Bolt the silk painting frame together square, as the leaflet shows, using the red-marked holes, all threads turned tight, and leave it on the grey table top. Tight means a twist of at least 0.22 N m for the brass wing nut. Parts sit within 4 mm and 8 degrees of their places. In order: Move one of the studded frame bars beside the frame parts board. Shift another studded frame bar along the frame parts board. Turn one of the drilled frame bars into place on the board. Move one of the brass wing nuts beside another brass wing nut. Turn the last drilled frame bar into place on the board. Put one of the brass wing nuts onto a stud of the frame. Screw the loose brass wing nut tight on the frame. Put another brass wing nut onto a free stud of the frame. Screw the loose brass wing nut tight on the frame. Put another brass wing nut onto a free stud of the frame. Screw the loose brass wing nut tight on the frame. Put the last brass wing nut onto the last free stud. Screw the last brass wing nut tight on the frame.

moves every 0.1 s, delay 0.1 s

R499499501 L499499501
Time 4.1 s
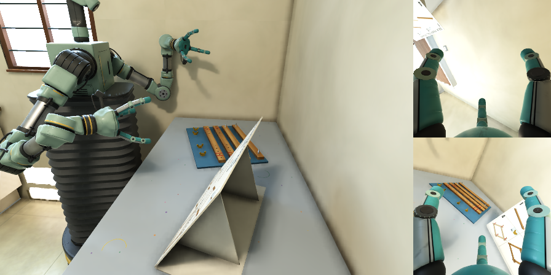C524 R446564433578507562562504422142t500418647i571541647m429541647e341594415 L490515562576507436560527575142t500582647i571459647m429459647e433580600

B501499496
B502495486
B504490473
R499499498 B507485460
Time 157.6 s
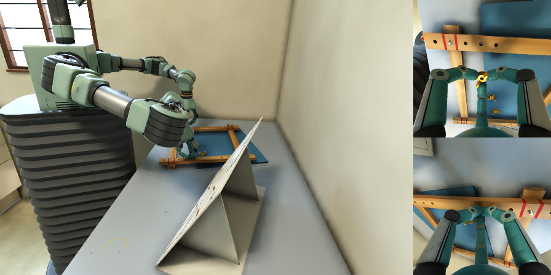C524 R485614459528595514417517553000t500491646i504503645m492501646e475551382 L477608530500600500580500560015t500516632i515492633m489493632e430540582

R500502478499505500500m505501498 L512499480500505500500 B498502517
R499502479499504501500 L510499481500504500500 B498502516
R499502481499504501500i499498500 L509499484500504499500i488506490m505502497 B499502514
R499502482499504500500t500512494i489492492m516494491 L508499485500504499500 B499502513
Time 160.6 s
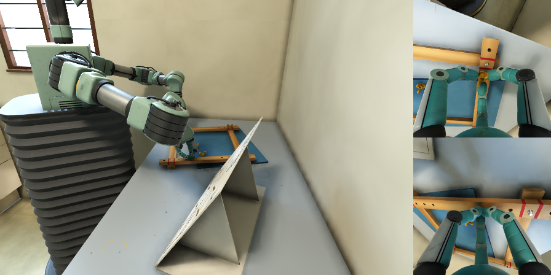C524 R485614458528595513417517554000t500494646i503503645m493501646e475550381 L462611540500600500424500565015t500516632i514492632m488493632e411558589

L495500503500486500500
hold
hold
hold
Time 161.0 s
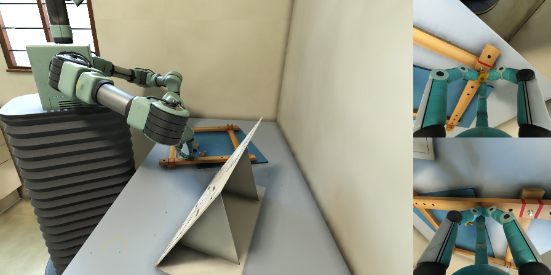C524 R485614458528595513417517554000t500494646i503503645m493501646e475550381 L460612541500600500413500550015t500516632i514492632m488493632e410559590

hold
hold
hold
Li489508491m506500498
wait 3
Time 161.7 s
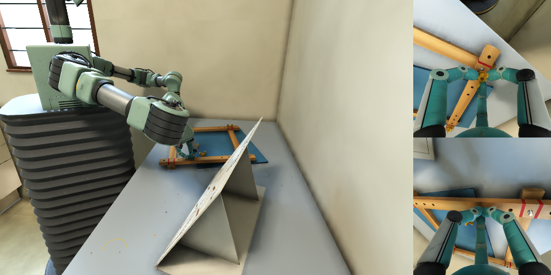C524 R485614458528595513417517554000t500494646i503503645m493501646e475550381 L460612541500600500413500550015t500516632i514492633m489493632e410559590

hold
L499499500
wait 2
L499503501498499500500
L499508501496499500500
L499510502494500500500
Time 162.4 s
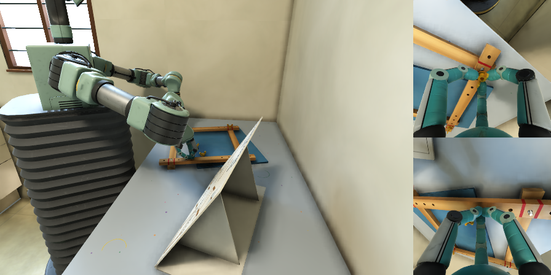C524 R485614458528595513417517554000t500494646i503503645m493501646e475550381 L460612541500600499413501549015t500516632i514492633m489493632e410560590

L499510501495500500500
L499508501
L499507500498500500500
L499505500
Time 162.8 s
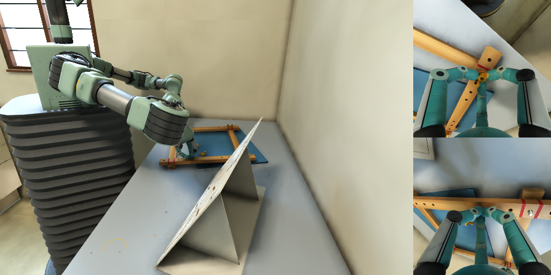C524 R485614458528595513417517554000t500494646i503503645m493501646e475550381 L460616542500600494413503549015t500516632i514492633m489493632e407563590

L499504499
L499503499
hold
hold
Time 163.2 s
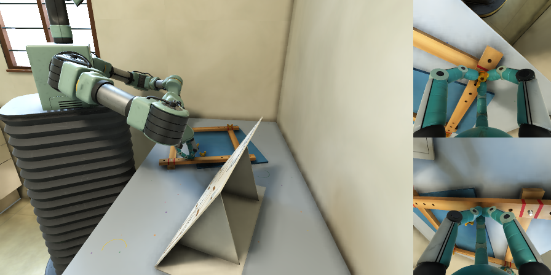C524 R485614458528595513417517554000t500494646i503503645m493501646e475550381 L460617542500600493413504549015t500516632i515493632m489493632e406564590

hold
R499503498
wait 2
R499502498 L499501499
L500500498
L499500498
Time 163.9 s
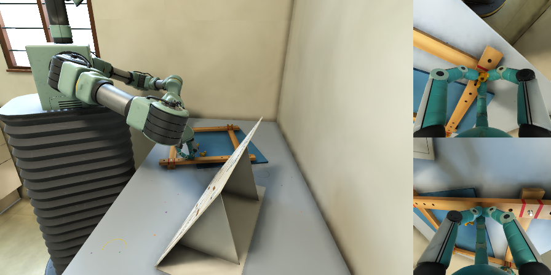C524 R485614458528595513417517554000t500494646i503503645m493501646e475550381 L460617542500600493413504549015t500516632i515493632m489493632e406564590

L498500498
L497500499
L497500501
L498500502
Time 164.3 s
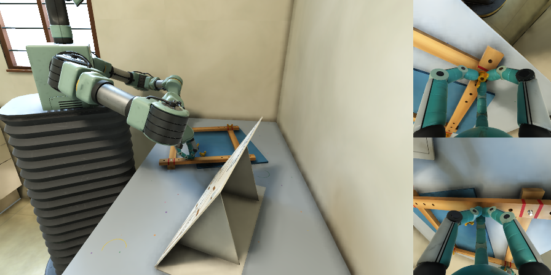C524 R485614458528595513417517554000t500494646i503503645m493501646e475550381 L460617541500600493413504549015t500516632i514492632m489493632e406564590

L499500502
L501500502
hold
L502500500
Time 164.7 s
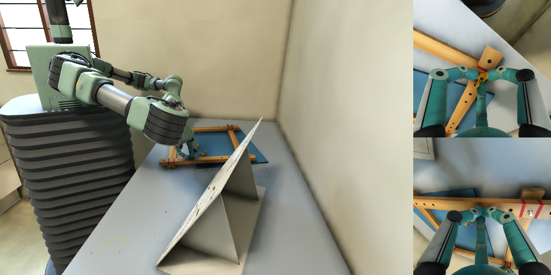C524 R485614458528595514417517554000t500494646i503503645m493501646e475550381 L460617542500600493413503549015t500516632i515492633m489492632e406564590

Rt500522485i475484478m530486476
Rt500518489i479486484m526488482 L501500499
Rt500515491i483488487m521491486 L499499498t500496497i488506490m505502497
Rt500514492i484489488m521491487 L498499499
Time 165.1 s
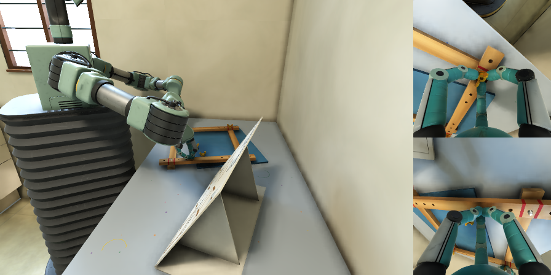C524 R485614458528595513417517554000t500494646i503504645m493501646e475550381 L460618541500600493413503549015t500516632i515493633m489492633e407564590

Rt500515491i483488487m522491486 L498500501
Rt500516491i482488486m523490485
Rt500517490i481487485m524489484
Rt500518489i480487484m525489482
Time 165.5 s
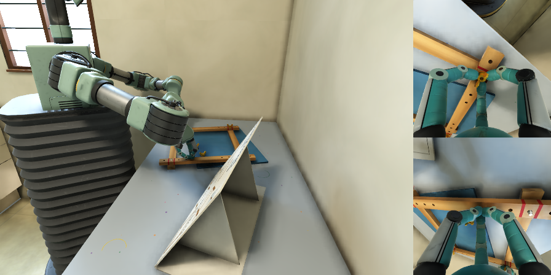C524 R485614458528595513417517554000t500493646i503504645m493501647e475550381 L460618541500600493413503550014t500516632i515492632m489492632e406565590

Ri479486483m526488481
Rt500519488i478486482m527488480
Rt500520487i478485481m528487479
Ri477485480m528487478
Rt500521486i476484479m529486477
Rt500522485i475484478m530486476
Ri474483477m531486475
Rt500523484m531485474 Lm504503497
hold
L499499500501513500500
Rt500523485 L499499500501535500500
L499500500501557499500
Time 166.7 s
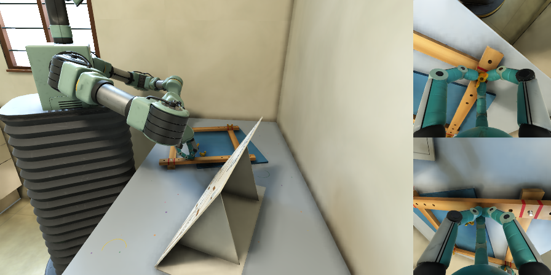C524 R485614458528595513417517554000t500494646i502504645m493501646e475550381 L460618541499600493417503555015t500516632i514492632m489492632e406564590

L499500500501569499500
L499500499501574500500
L499499499501576500500
L499499500500576500500
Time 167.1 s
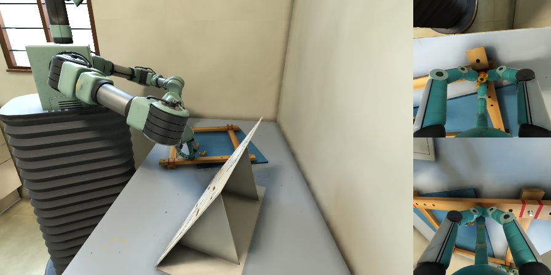C524 R485614458528595513417517554000t500494646i502504645m493501646e475550381 L460618541496600497478502597015t500516632i514491632m488493632e410557591

L498499500500576499500
L498499500500575499500
L498499500500576499500
L498499500500576499500
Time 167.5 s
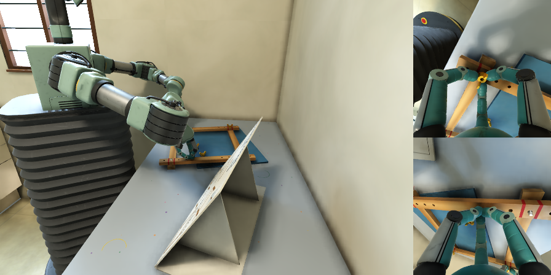C524 R485614458528595513417517554000t500494646i502504645m493501646e475550381 L460618541496600501568502573015t500516632i513491632m488493632e414547591

L497499501500576500500
L497499501499575500500
L498499501499575500500
L498499502499575500500i489508491m507501496
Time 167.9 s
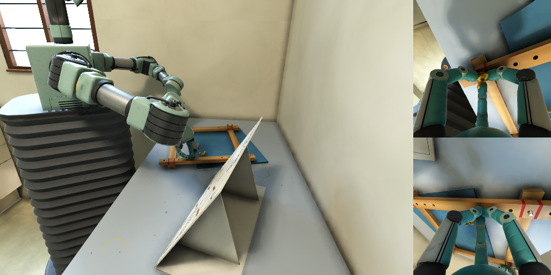C524 R486614458528595513417517554000t500494646i502504645m493501646e475550381 L459618541498600503600502507015t500516632i513491631m487493632e416541590

L498499502499576500500
L498499502499576500500
L499499502499575500500i490508492
L499499502499575500500
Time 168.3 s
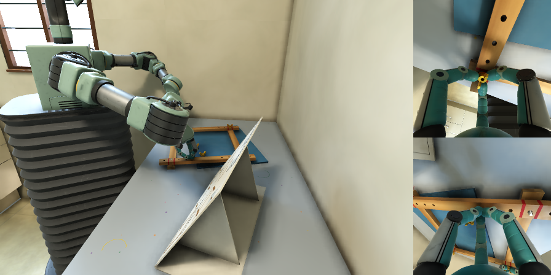C524 R486614458528595513417517554000t500494646i502504645m493501646e475550381 L459618541500600503570501429015t500517632i513492631m487494632e417534590

L500499502499575500500
L500499502500576501500
L500499502500576501500
L500499502500576501500
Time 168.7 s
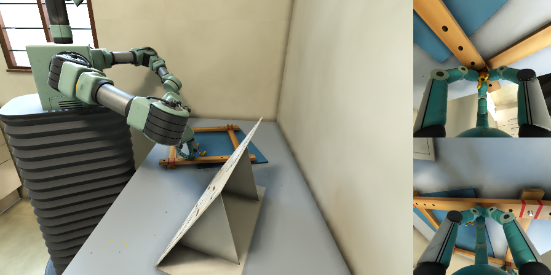C524 R485614458528595513417517554000t500494646i502504645m493501646e475550381 L459618542502600501481501402015t500517632i513492631m488494632e418527589

L500499501500575501500
L500499501500575501500
L501499501501575501500
L500499501501563501500
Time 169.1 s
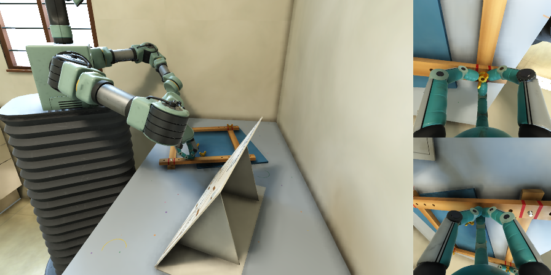C524 R486614458528595513417517554000t500494646i502504645m493501646e475550381 L460618542501600500413500450015t500517632i514492631m488494632e420522587

L500499501501540501500i490507493m507500496
hold
hold
hold
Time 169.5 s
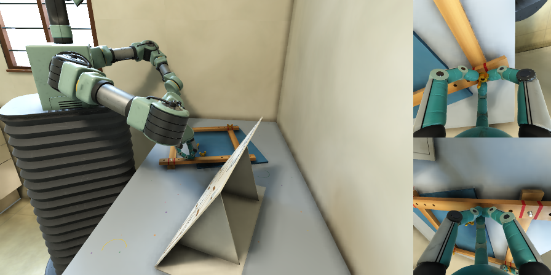C524 R486614458528595513417517554000t500494646i502504645m493501646e475550381 L460618542500600500402500483015t500517632i514492631m488494632e421520586

L499499501500500500500
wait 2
Lt500496498i493506495m505500497
Lt500499499i497502498m502500499
Lt500501500i501500500m499500500
Lt500502500i502499500m498499500
Lt500504500i503498500m496498500
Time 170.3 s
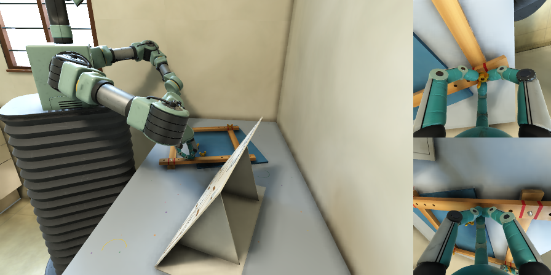C524 R486614458528595513417517554000t500494646i502504645m493501646e475550381 L460618542500600500401500484016t500517632i515492632m488494632e421520586

Lt500505500i504497500m495497500
Lt500510500i509494500m489493500
Li508495501
Lt500506501
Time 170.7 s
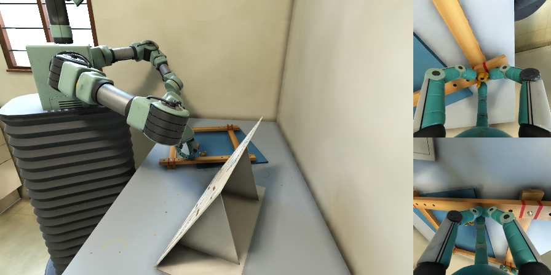C524 R486614458528595513417517554000t500494646i502504645m493501646e475550381 L460618542500600500401500483027t500523632i519490631m483491632e421520586

Li503498501
L499499499500496500500m498499500
L499499499500476500500
L499499500500453500500
